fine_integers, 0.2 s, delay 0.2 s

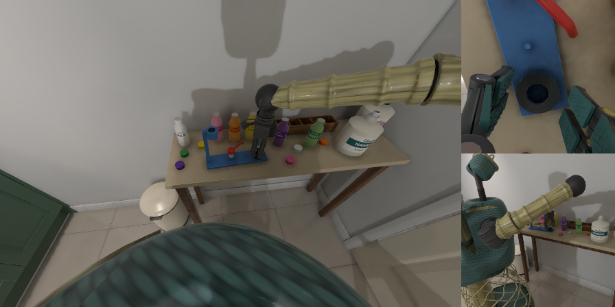R 575 155 54, -1 0 -100, 99 17 -1, 65. Base. Camera 119 38 536, 58 32 -75, 49 -87 0
57498,15486,5419,-20195,-23975,78,6472,0,0,0

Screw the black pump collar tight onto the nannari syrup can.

57508,15355,3380,-20197,-23971,65,6474,-12,0,-1
